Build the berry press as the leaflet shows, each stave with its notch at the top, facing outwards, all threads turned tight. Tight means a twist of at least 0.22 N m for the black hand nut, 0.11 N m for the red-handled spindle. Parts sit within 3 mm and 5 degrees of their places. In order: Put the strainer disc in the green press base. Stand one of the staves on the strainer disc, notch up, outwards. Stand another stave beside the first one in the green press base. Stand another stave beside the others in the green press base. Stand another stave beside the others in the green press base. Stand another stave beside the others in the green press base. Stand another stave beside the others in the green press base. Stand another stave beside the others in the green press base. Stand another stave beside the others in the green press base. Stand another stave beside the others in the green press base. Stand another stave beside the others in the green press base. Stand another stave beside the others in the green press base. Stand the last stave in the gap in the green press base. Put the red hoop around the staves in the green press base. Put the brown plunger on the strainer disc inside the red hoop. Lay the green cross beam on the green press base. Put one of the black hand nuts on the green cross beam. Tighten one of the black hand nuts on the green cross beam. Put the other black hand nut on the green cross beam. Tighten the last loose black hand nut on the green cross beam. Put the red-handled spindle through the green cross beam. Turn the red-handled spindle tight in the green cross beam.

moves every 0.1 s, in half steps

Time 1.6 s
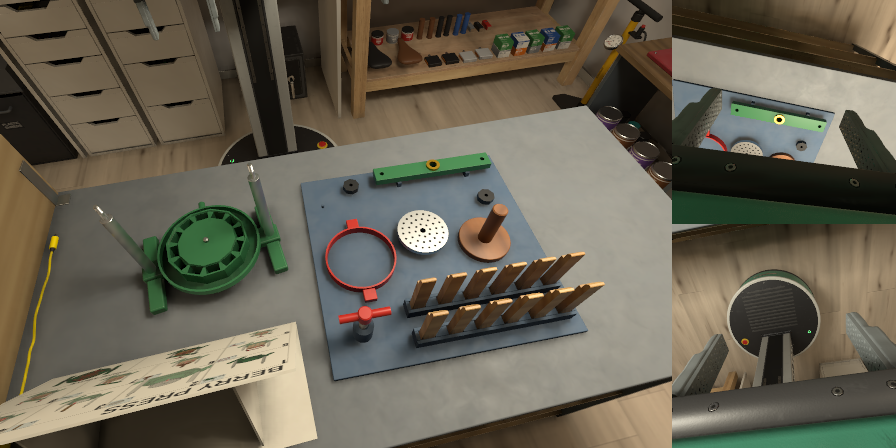C555 R421603439500600500402500478110e331560424 L534589443500600499597500523110e592548517

R499498501 L497498503
R499492501 L497492503
R497478503e500482500 L499478501e499482496
R497462503e500466500 L499462501e499464496
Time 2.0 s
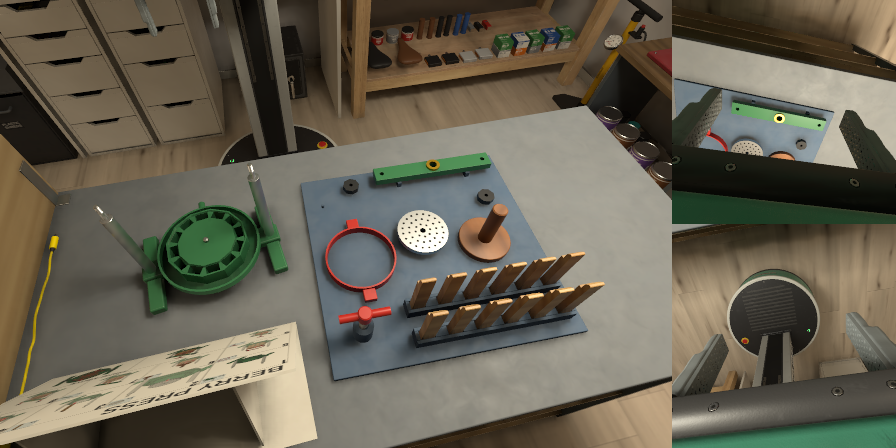C555 R421600439500600500402500478110e331559424 L535586443500600500597500523110e591547517

R499452501e500456500 L497450503e499454496
R499452504e501458499 L497450503e499458496
R499460501e501464499 L499458501e499462496
R499474501e500472500 L499474501e500466497
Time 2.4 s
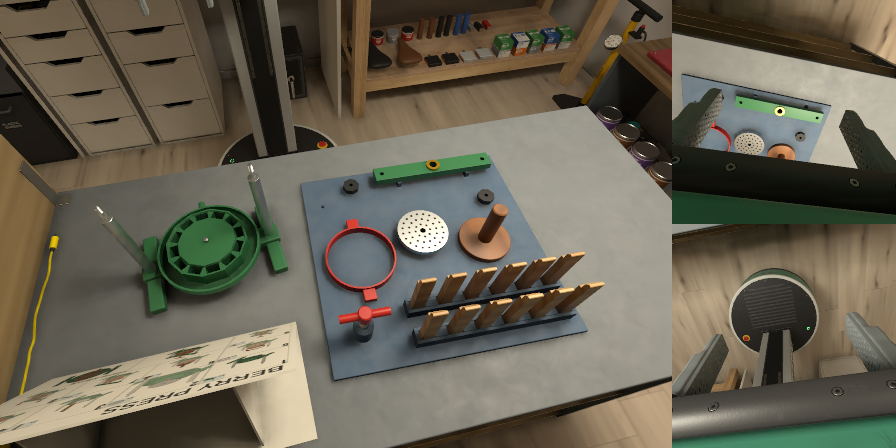C555 R421590439500600500402500478110e331549424 L534576443500600499597500522110e591537516

Re500484500
hold
hold
hold
hold
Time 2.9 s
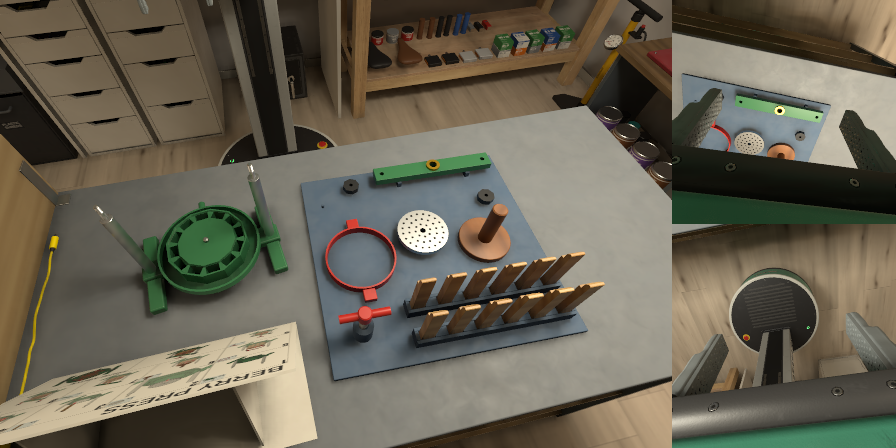C555 R421590439500600500402500478110e331547424 L534576443500600500597500523110e592535517

B501501498
B506505489
B514512475
B522519461
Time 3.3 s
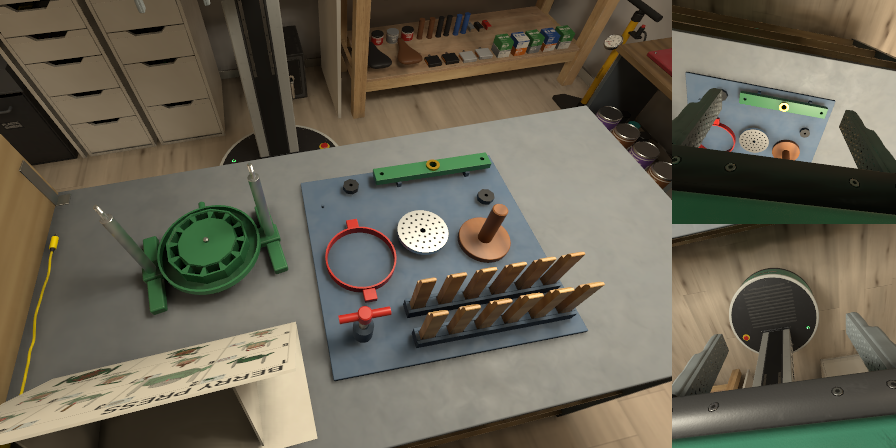C555 R420590438500600500402500481110e329547425 L533575438500600499598500519110e593535509

B529524450
B535528440
B539531432
B542533426
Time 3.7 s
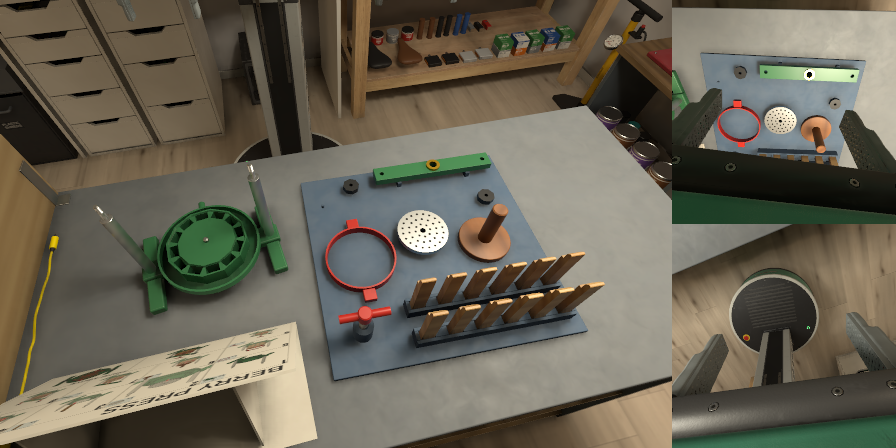C555 R416590429500600500400500499110e324547433 L528576409500600500600500502110e599535469

B542533425
L497496503 B541533428
B537530434
B533526443
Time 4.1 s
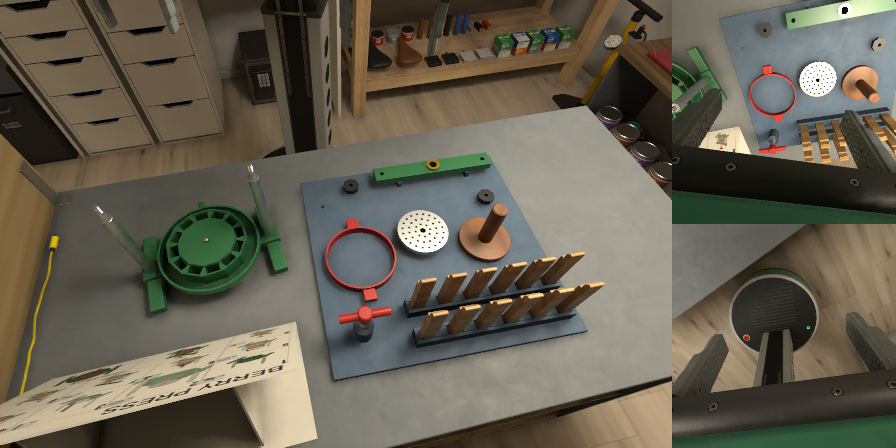C555 R409590420500600501402500520110e320547444 L514576376500600500598500480110e596535420

B526521453
B519516465
B511509480
hold
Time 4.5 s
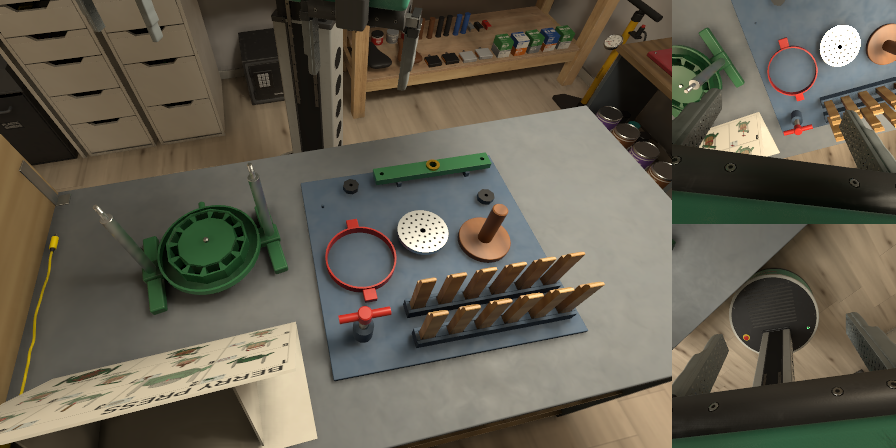C555 R404590416500600500405500531110e318547450 L503576362500600500595500470110e590535396

hold
hold
hold
hold
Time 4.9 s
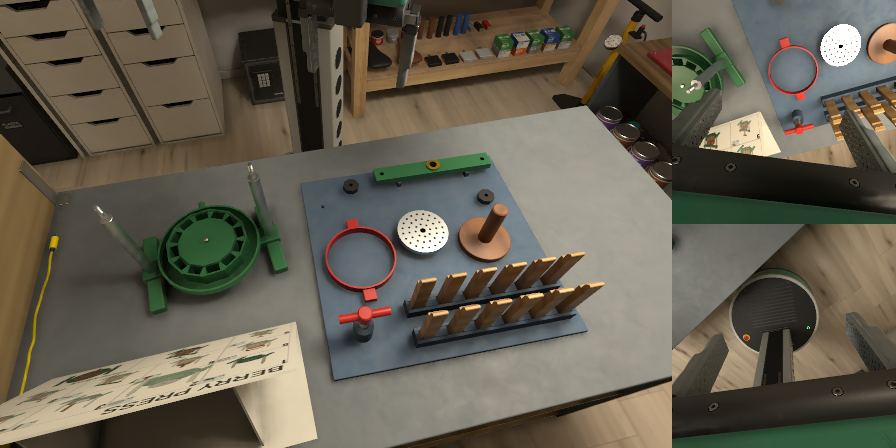C555 R404590417500600500405500531110e318547450 L503576363500600499595500470110e590535396

L507500499
L517502500
L528528500
L537562500
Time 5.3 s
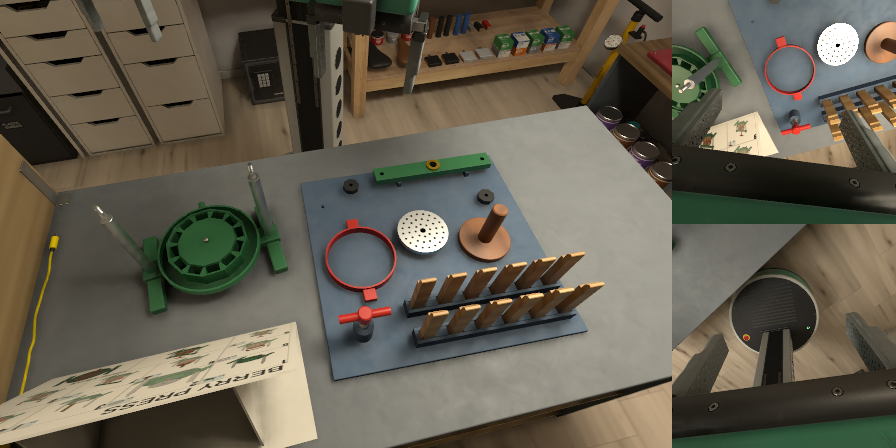C555 R404590416500600500405500531110e318547450 L507579361500600500595500470110e593537398

L544594498
L548612494500502500500
L551622494e531540531
L549620495500502500500e526534528
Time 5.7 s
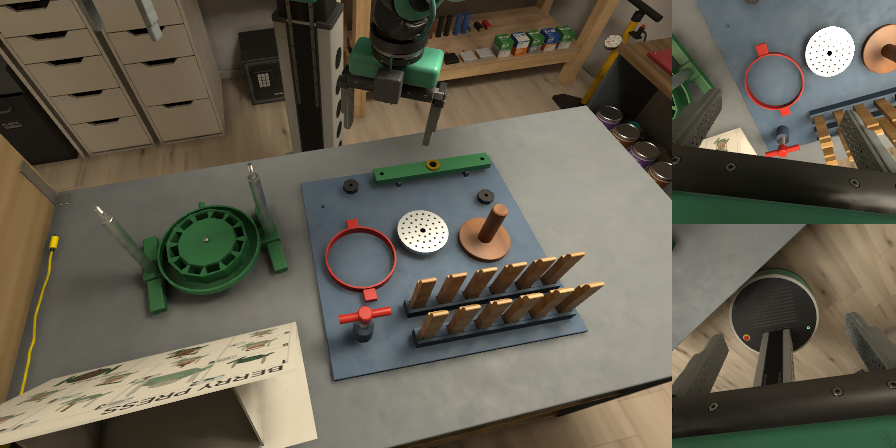C555 R404590416500600500405500531110e318547450 L517602360500600500595500469110e600546405

L548618497e521528524
L548620497
L551620497500502500500
L552616495
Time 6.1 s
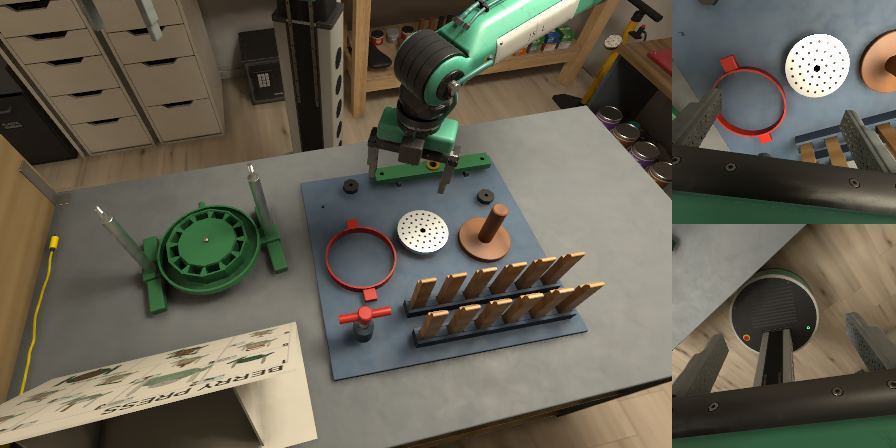C555 R404590416500600500405500531110e318547450 L528629358500600501595500467110e603552410

L554606494
L549592495499502499500
L540566497
L530538498
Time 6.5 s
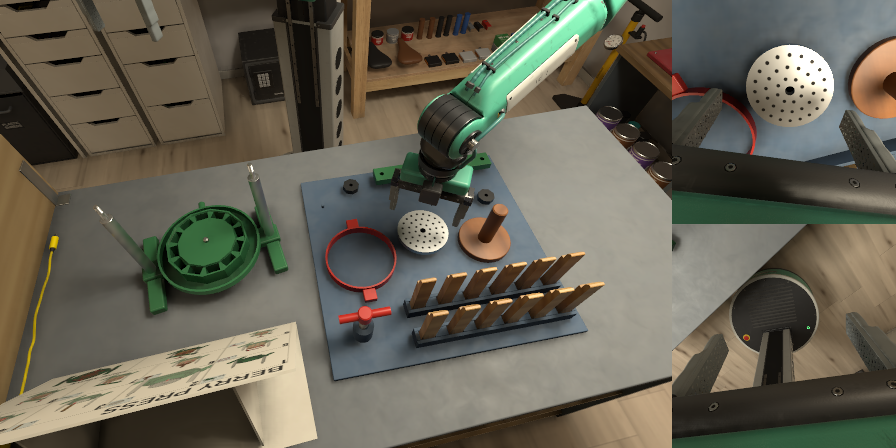C555 R404590416500600500405500531110e318547450 L538649357500600501594500466110e605557412

L516514498
L504502501
hold
hold
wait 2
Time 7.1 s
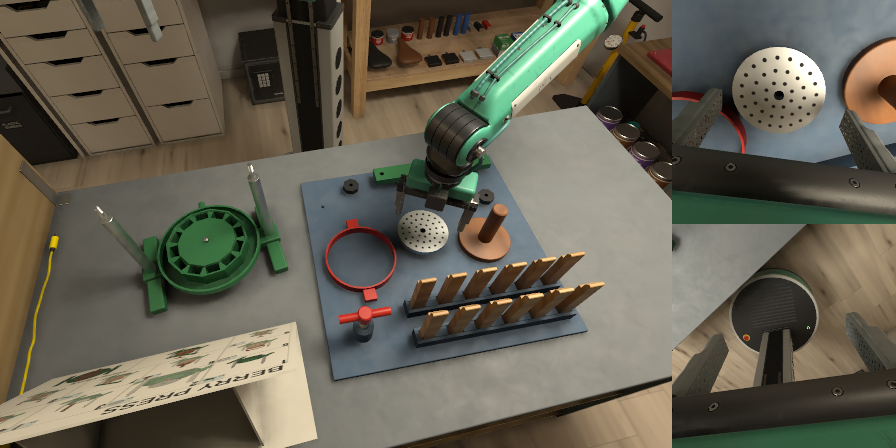C555 R404590416500600500405500531110e318547450 L541652356500600500594500466110e605557412

L497494503
hold
hold
hold
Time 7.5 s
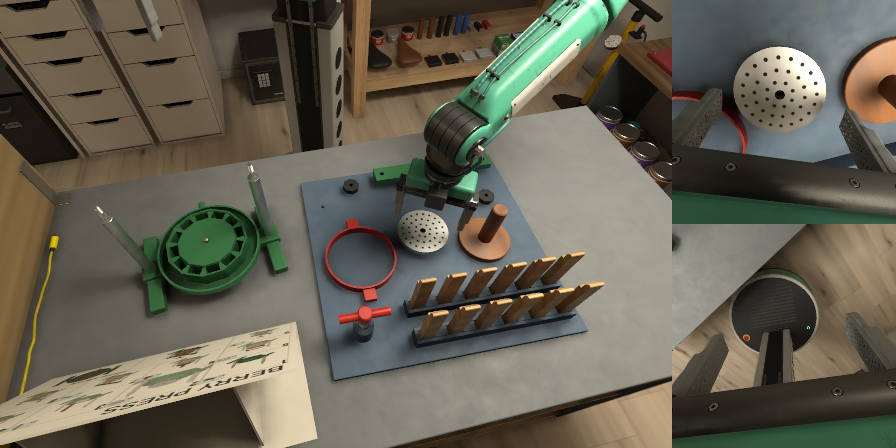C555 R404590416500600500405500531110e318547450 L540651356500600500594500466110e605557412

L496512501
L492528500e486502477
L492540500
L493540499
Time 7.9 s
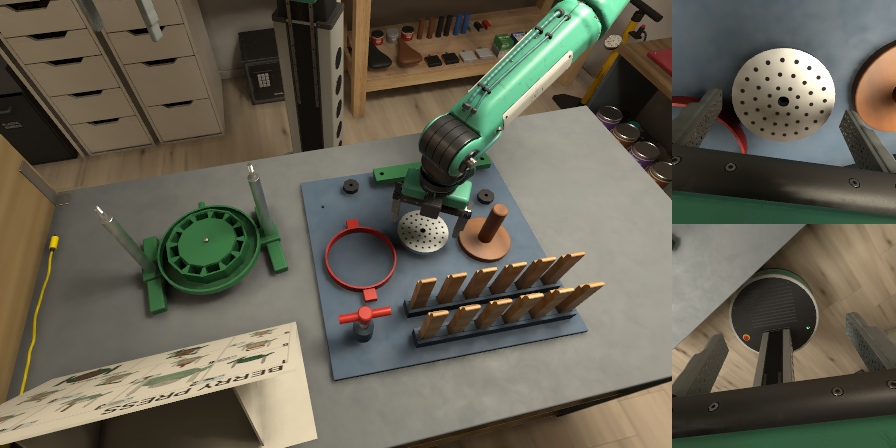C555 R404590416500600500405500531110e318547450 L539658356500600500594500466110e603558409

L497534503
L500522503
L500510503
hold
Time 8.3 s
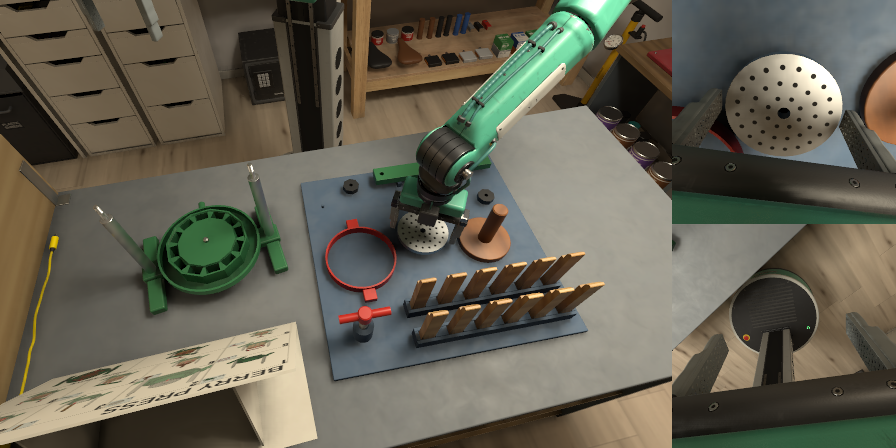C555 R404590416500600500405500531110e318547450 L539663356500600500594500466110e601559407

hold
L499496501500500500481
hold
hold
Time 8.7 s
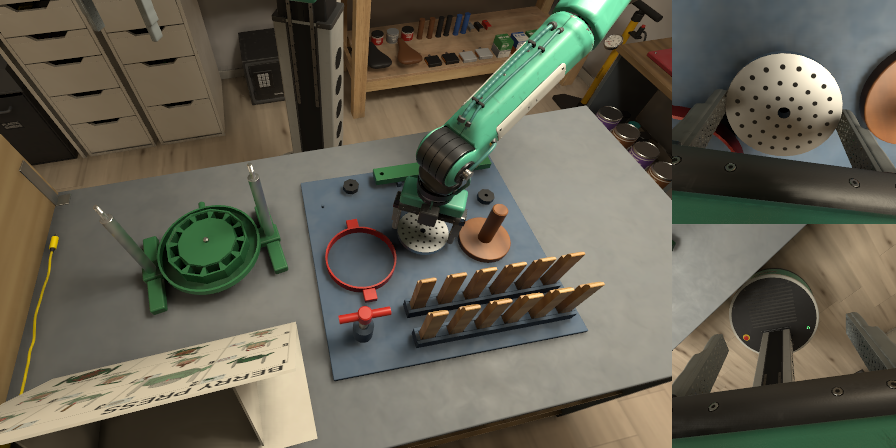C555 R404590416500600500405500531110e318547450 L539662356500600500594500466101e601559407

hold
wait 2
L499476501
L496454499
R499498504 L477440483
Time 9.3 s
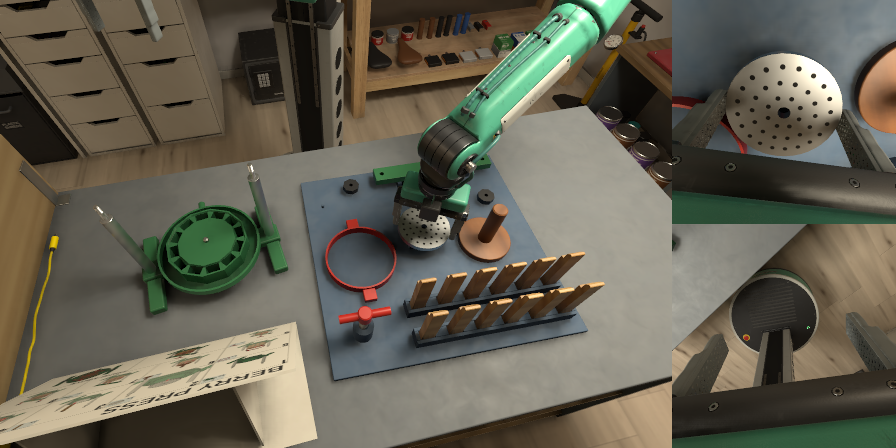C555 R404590416500600500405500531110e318547450 L539657355500600500594500466101e602558408

L456438462
L429440441e454486441
L409442433e434486424
L393446434500502500500e420492419
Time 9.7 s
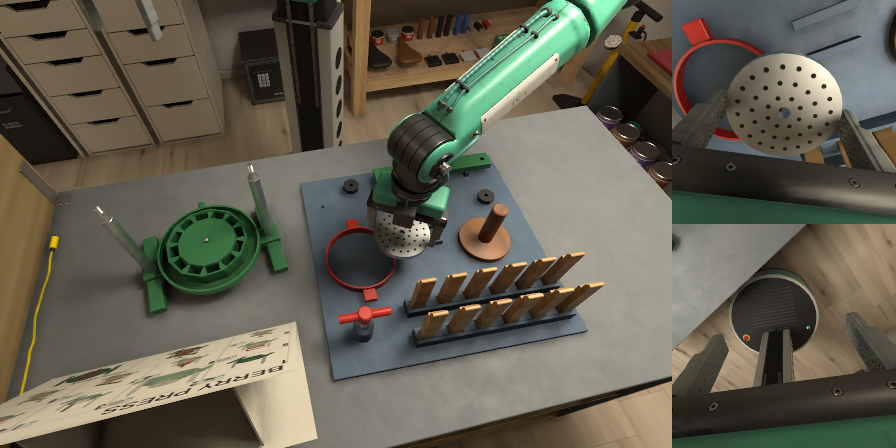C555 R404590416500600500405500531110e318547450 L522644342500600501594500466101e594556398

L385452443499504501500e416492423
L381456453497504500500e406492424
L379460463499504499500e406490433
L372464473e400494439
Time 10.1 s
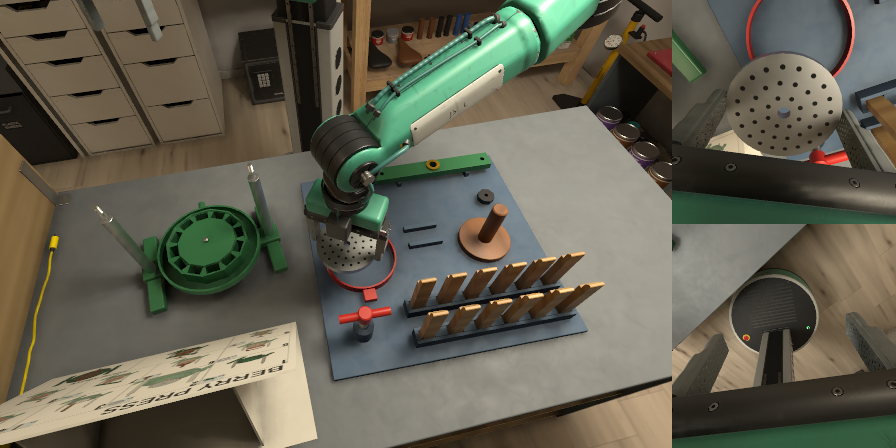C555 R404590416500600500405500531110e318547450 L497636332500600500593500463101e575554382

L368468483499502501500e393498443
L364474496499504501500e392496450
L367482507e388500457
L369490520500504500500e391504466
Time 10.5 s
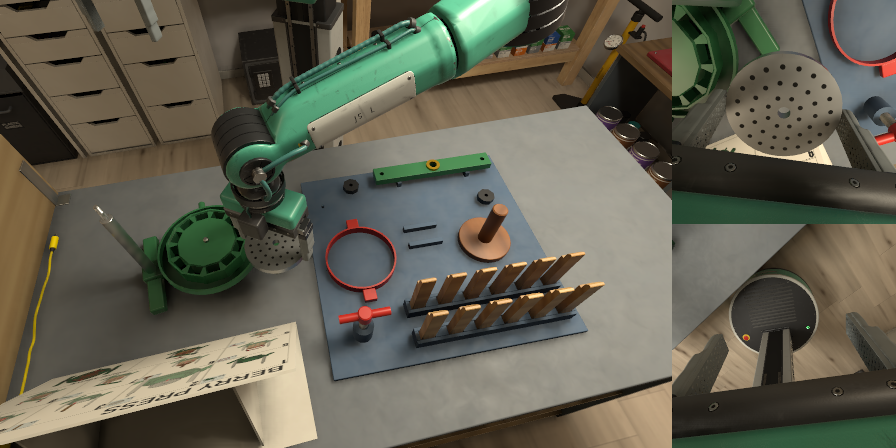C555 R404590416500600500405500531110e318547450 L467631331500600500592500462101e552553372

L369498531499504501500e388506471
L376512544499504501500
L382524549
L401546552500502500500
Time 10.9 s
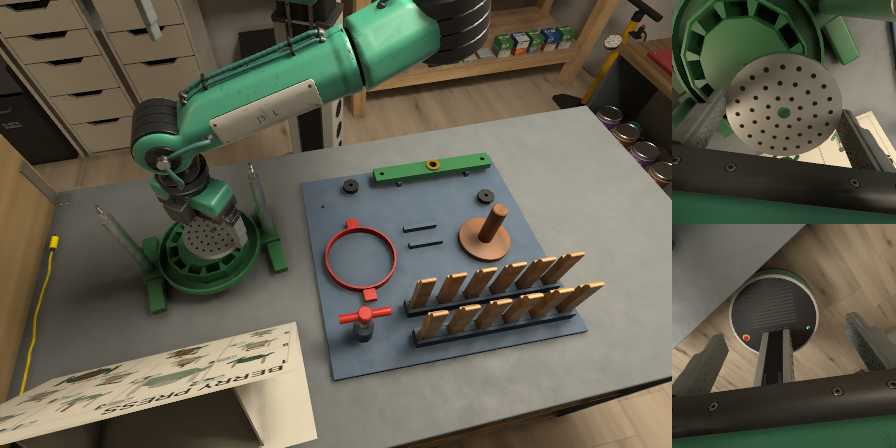C555 R404590417500600500405500531110e318547450 L440635341500600500591500459101e530556367

L430560543
L459558530e455536503
L485542513e475522503
L499520504
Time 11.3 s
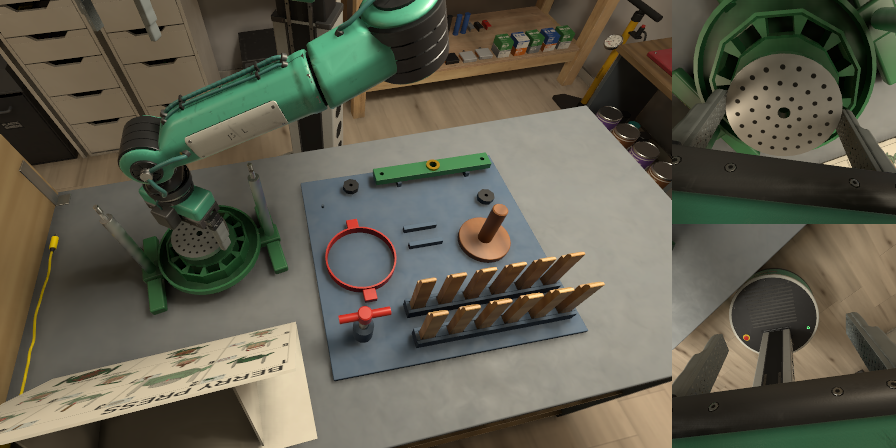C555 R404590416500600500405500531110e318547450 L432647346501600500591500459101e519562367

hold
hold
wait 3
L504498501
L507498501
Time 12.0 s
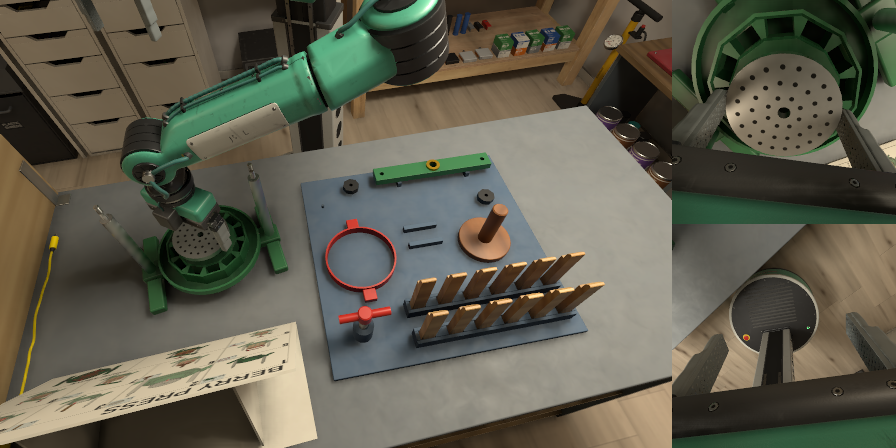C555 R404590417500600500405500531110e318547450 L433647345500600500591500459101e519563367

hold
hold
hold
L500506506
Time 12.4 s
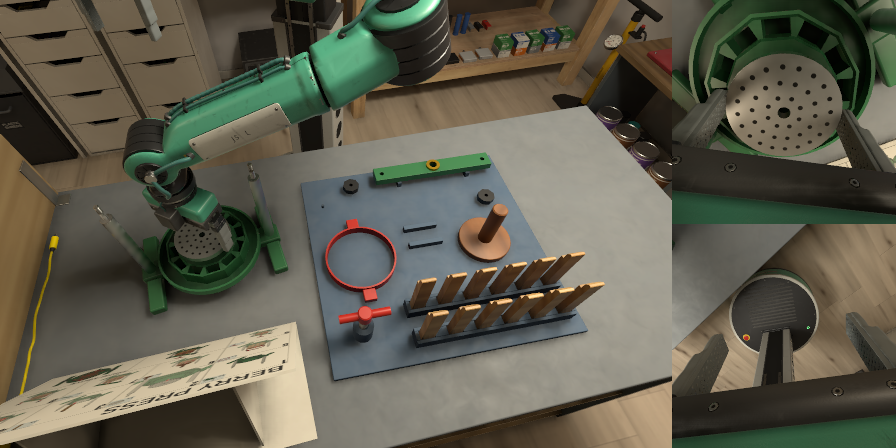C555 R404590417500600500405500531110e318547450 L433647345500600500591500459101e520563367

L500514508500502500500
L500518506
L501516501
L503510503
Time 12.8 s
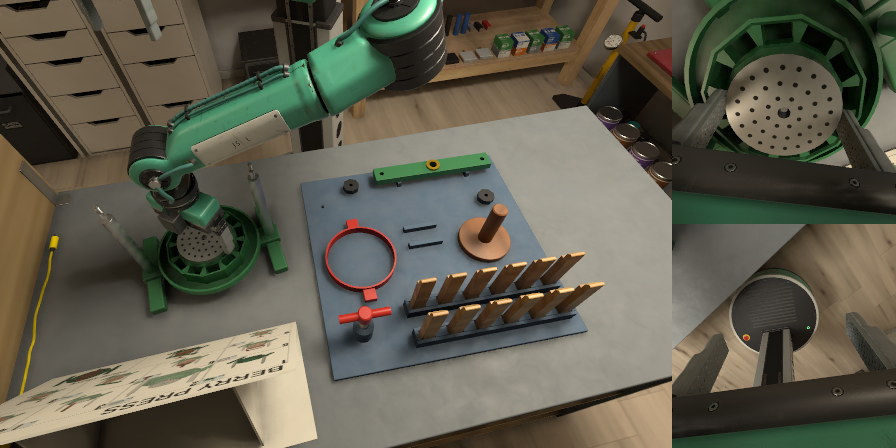C555 R404590417500600500405500531110e318547450 L433651346500600500591500458101e519565367

hold
hold
hold
L501498501500500500510
hold
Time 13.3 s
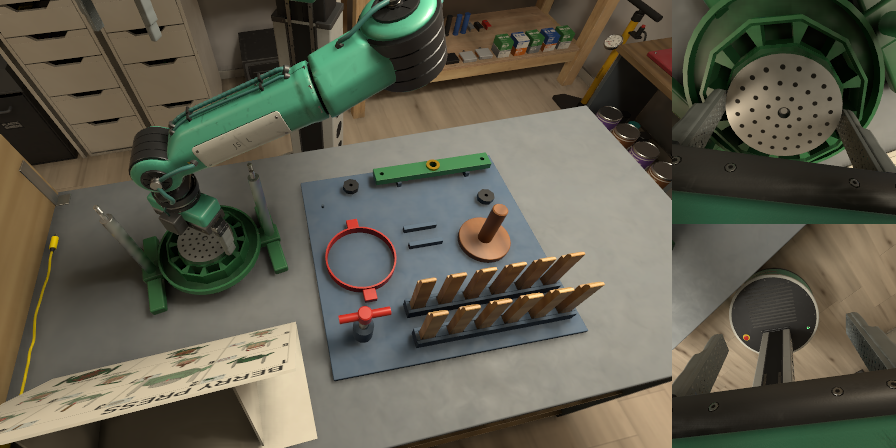C555 R404590417500600500405500531110e318547450 L433651346500600500591500458110e519565367

hold
hold
L503488503
L503466503
L510448499500498500500
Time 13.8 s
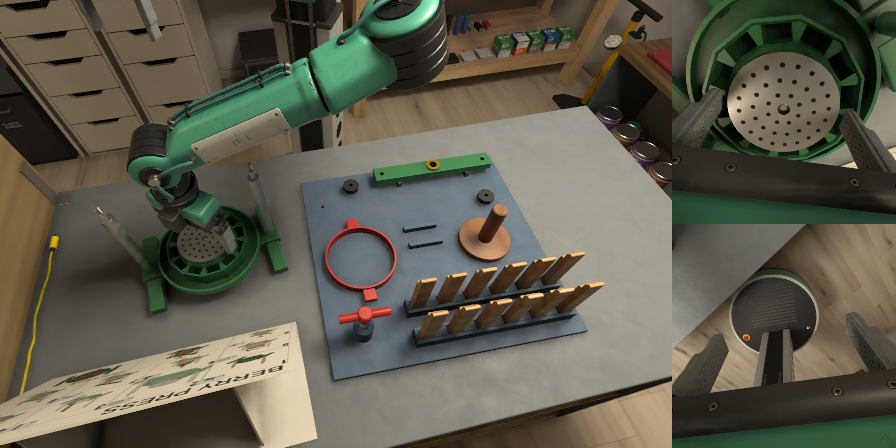C555 R404590416500600500405500531110e318547450 L433649346500600500591500458110e520564367

L524438493e525464497
L549440487500484500500e547462498
L580450478500462500500e571470502
L606460469500440500460e592478509
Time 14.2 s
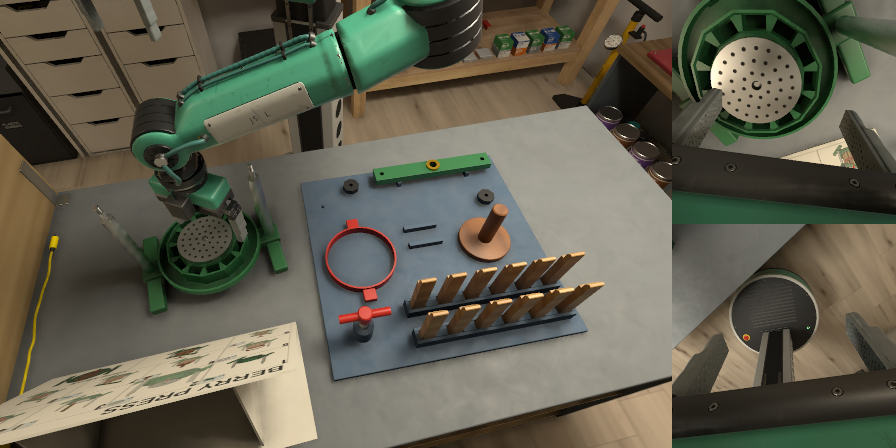C555 R403590417500600500405500531110e318547450 L443637343500600500596500471110e531556367

L623466464500418500460e601480515
L627476465501406499460e599486522
L628478464501402499460e598488526
L626480464500404500500e592490532
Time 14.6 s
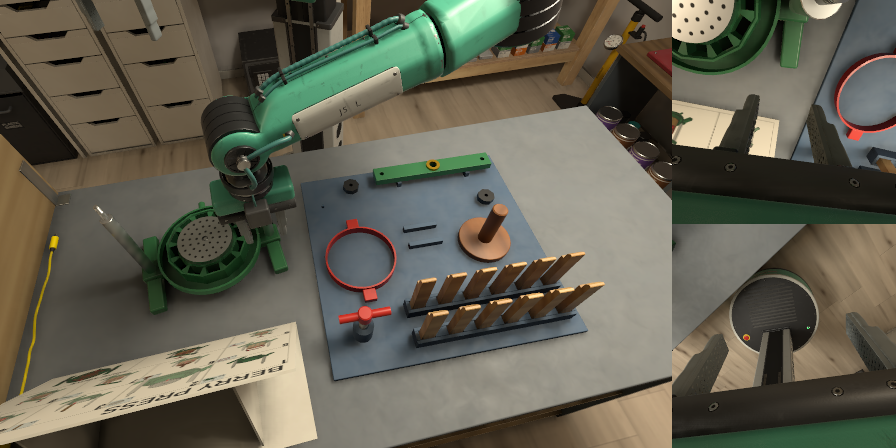C555 R404590416500600500405500531110e318547450 L470631335500600500593500536035e553552372

L627486465499406499500e582492533
L630486462500402497500
L628490464500402497500
L626494464499404499500
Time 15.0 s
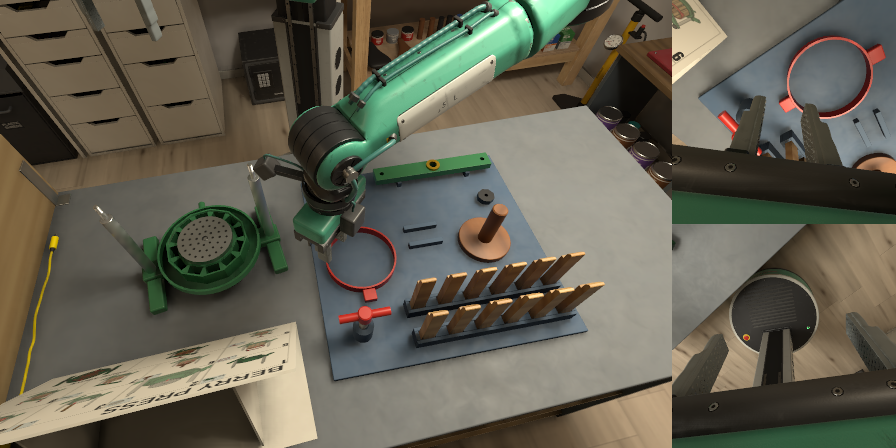C555 R404590417500600500405500531110e318547450 L498628326500600500546500589034e572551380

L624494465499408499500e557500536
L617496466500420500500e544494532
L604500471500442500500
L582506477500464497500
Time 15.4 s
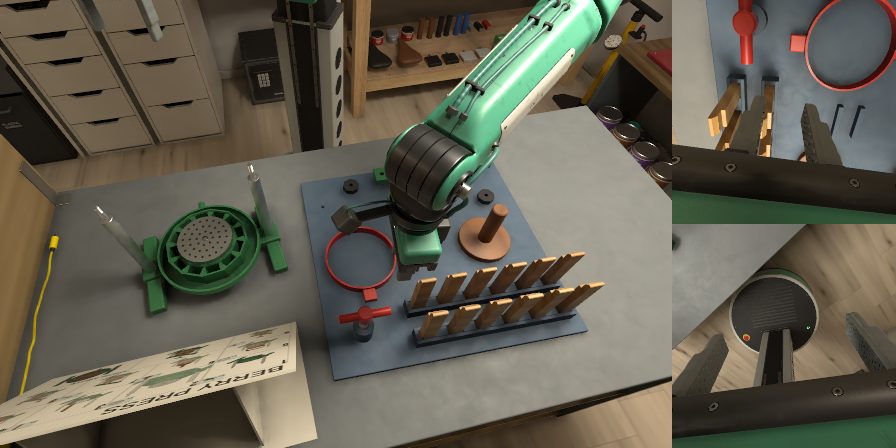C555 R404590417500600500405500531110e318548450 L523628319499600500489500599034e583551388

L555506484499484499500
L531506491
L511502500500500500500
hold
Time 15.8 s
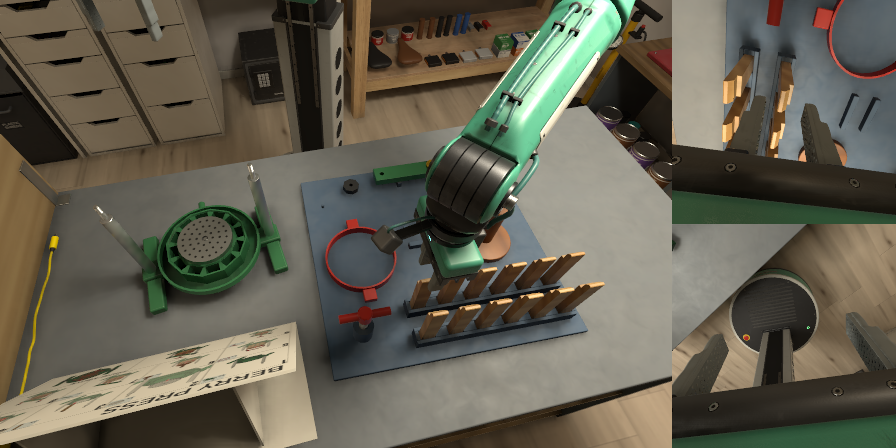C555 R404590416500600500405500531110e318547450 L531630316499600500482500598034e586552390

hold
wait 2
L497498503
L494496503
hold
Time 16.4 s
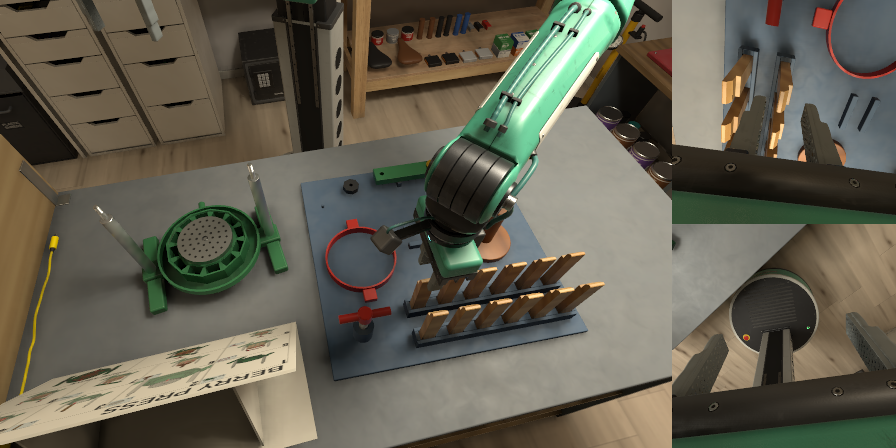C555 R404590416500600500405500531110e318547450 L531630316500600500482500598034e585552390

hold
hold
L500516503
L500534503
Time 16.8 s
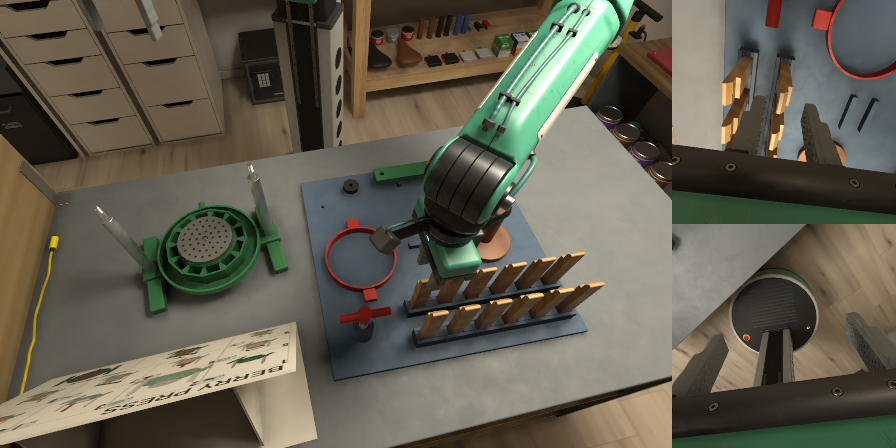C555 R404590416500600500405500531110e318547450 L531631316499600500482500598034e585552390

L500546503499502499500
L500546503
L500538503
L500526503e489504492
